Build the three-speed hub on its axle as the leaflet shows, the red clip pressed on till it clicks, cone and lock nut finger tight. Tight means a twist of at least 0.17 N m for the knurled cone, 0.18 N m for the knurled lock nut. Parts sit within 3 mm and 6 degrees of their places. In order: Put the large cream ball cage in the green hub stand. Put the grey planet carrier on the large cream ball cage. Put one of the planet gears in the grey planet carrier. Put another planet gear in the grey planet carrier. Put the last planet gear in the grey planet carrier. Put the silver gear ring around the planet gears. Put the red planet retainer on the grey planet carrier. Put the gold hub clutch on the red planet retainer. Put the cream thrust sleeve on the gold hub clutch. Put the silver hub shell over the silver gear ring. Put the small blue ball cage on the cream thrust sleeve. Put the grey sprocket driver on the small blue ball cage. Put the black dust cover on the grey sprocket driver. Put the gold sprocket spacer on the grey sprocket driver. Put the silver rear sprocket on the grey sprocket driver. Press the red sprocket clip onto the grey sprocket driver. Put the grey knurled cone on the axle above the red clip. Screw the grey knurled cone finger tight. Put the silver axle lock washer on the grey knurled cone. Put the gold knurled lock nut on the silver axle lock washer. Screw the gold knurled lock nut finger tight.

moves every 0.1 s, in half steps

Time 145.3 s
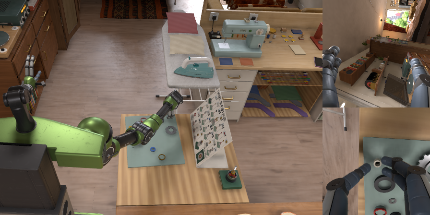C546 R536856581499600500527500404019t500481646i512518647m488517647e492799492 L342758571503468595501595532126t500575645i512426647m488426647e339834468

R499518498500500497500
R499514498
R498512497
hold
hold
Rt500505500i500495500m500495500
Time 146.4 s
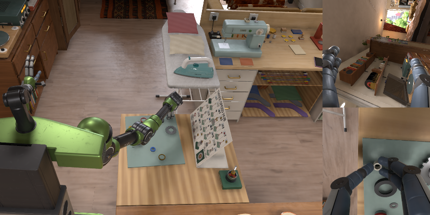C546 R536859581501600500527500404007t500487646i512512648m488511648e492799492 L342758571503468595501595532126t500575645i512426647m488426647e339834468

Rt500504498i500496498m500497498
Rt500505497m500496498
Rt500506498
hold
hold
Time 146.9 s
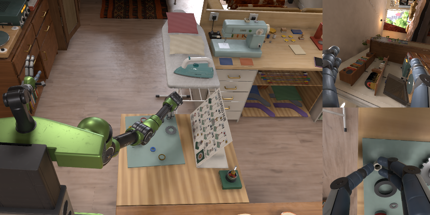C546 R536859581501600500527500404006t500488645i512511647m488511647e492799492 L342758571503468595501595532126t500575645i512426647m488426647e339834468

R498490497
R498478497
R498462494
R497448490
R498434474500502500500
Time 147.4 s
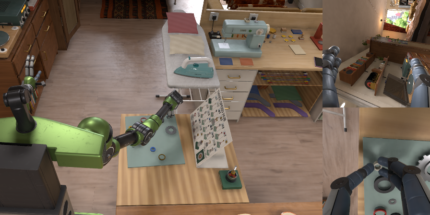C546 R536855581501600500527500404006t500488645i512511647m488511647e492800492 L342758571503468595501595532126t500575645i512426647m488426647e339834468

R497422455500506500500
R501412430500510500500
R503408406500512500500
R510408389498514501500
R516412377498516501500
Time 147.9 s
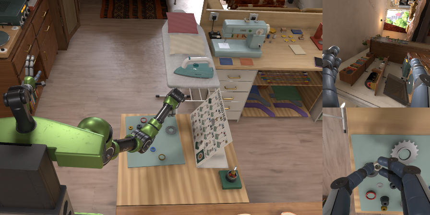C546 R537840569501600501521500402006t500488645i512511647m488511647e491809484 L342758571503468595501595532126t500575645i512426647m488426647e339834468

R523418372498518501500
R529422370498520501500
R535426368498520501500
R540430369498522501500
R546434370498522501500
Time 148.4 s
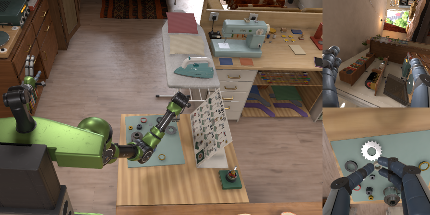C546 R542826547501600501511501401006t500488645i512511647m488511647e493816474 L342758571503468595501595532126t500575645i512426647m488426647e339834468

R552436371498522501500
R559440370498522501500
R563440372498522501500
R568442373498522501500
R574444377500522500500
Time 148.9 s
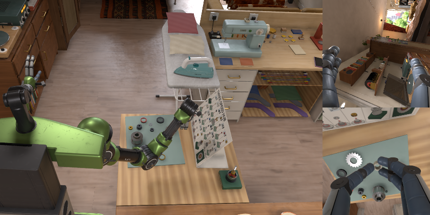C546 R554814521500600501495501400006t500488645i512511647m488511647e501816465 L342758571503468595501595532126t500575645i512426647m488426647e339834468

R578448379499524498500
R583450383499524498500
R588450386499524498500
R592454388498522501500
R597456392500522500500
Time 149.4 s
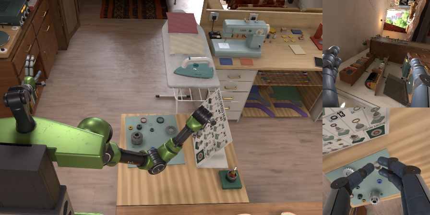C546 R570805499500600500479500402006t500488645i512511647m488511647e512811456 L342758571503468595501595532126t500575645i512426647m488426647e339834468

R602458396500522500500
R607462399500524500500
R612464403499524498500
R617472409499524498500
R621478414499522498500
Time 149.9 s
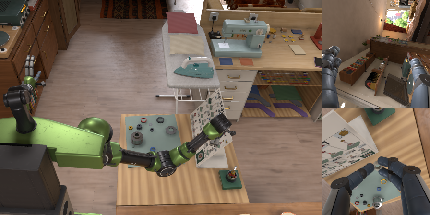C546 R591798481500600500465500406006t500488645i512511647m488511647e524800447 L342758571503468595501595532126t500575645i512426647m488426647e339834468

R625488421500522497500
R627500427500522497500
R623526438500520497500
R611554449500516497500
R583582464499512498500
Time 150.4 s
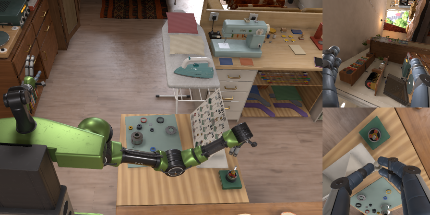C546 R615800468499600500452500412006t500488645i512511647m488511647e533787440 L342758570503468595501595532126t500575645i512426647m488426647e339834468

R553596478
R527594490
R511580495500502497500
R503552498
hold
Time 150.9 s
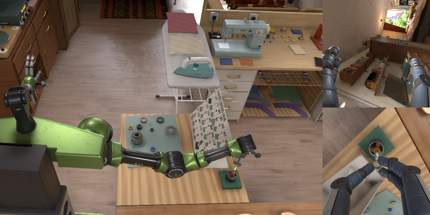C546 R622816465500600500450500414006t500488645i512511647m488511647e532789439 L342758571503468595501595532126t500575645i512426647m488426647e339834468

hold
hold
hold
hold
R497504500496500501500
R497510500493500500500
